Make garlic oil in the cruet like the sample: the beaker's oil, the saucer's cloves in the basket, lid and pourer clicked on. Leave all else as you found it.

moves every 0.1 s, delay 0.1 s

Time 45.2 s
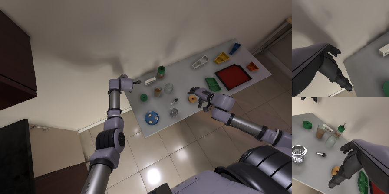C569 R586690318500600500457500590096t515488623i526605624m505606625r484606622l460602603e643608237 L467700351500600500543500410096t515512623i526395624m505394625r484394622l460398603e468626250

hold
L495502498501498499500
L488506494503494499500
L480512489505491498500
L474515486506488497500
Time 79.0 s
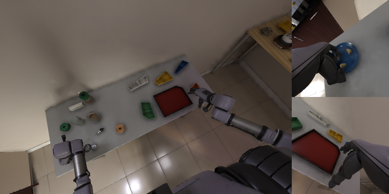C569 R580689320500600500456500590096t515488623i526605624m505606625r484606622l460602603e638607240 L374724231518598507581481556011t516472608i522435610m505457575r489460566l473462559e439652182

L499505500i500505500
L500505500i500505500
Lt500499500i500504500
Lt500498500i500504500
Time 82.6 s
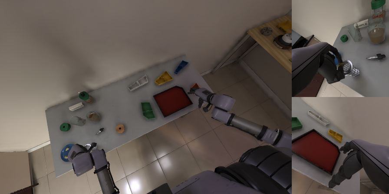C569 R580689320500600500456500590096t515488623i526605624m505606625r484606622l460602603e638607240 L405697238500600500595500468002t515467608i522444610m505456566r488458558l472460553e477651164

Lm500500502
hold
hold
Lt501499500i500502499
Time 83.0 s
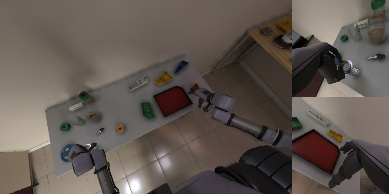C569 R580689320500600500456500590096t515488623i526605624m505606625r484606622l460602603e638607240 L405697238500600500595500468002t515467608i522444610m505456567r488459560l473461554e477651164

Lt500500501i500501500m500500499
Lt500501500i500499500
hold
Lt500501499i500498499
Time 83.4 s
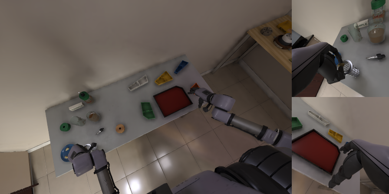C569 R580689320500600500456500590096t515488623i526605624m505606625r484606622l460602603e638607240 L405697238500600500595500468003t515468609i522443610m505456567r488459560l473461554e477651164

Lt500502500i500498500
Lt500505500i501495500m500500501
Lt500507500i501492500m500500504r500501503l500501502
Lt500504500m500500506r500501504l500501504
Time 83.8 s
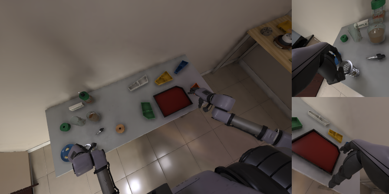C569 R580689320500600500456500590096t515488623i526605624m505606625r484606622l460602603e638607240 L405697238500600500595500468010t515472608i522438610m505456568r489459560l473461555e477651164

Lr500501505
Lm500500504l500500503
Lr500500502
L500496501
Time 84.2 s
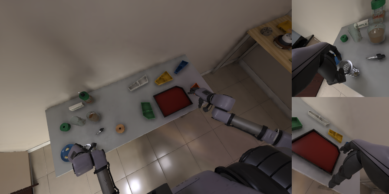C569 R580689320500600500456500590096t515488623i526605624m505606625r484606622l460602603e638607240 L405697238500600500595500468014t515474608i523434610m505456573r489460565l473462559e477651164

L500489502r500500501
L496485503501501501500
L489486502503502502500
L477491500503503503500
